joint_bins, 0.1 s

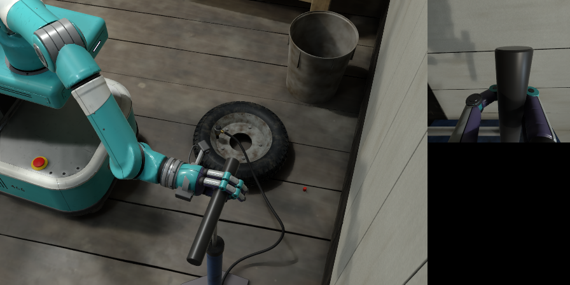R joints 33 65 65 -31 -57 48, 706 -279 640, 100 -1 -2, 2 1 100, 0, tips 0 7 117, 10 7 122, -10 6 122. Torso joints 181. Camera 807 -729 1482, -18 54 -82, 95 32 0

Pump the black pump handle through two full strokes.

128 129 128 128 128 128 1 128 123 130 128 132 130 128 132 130 128
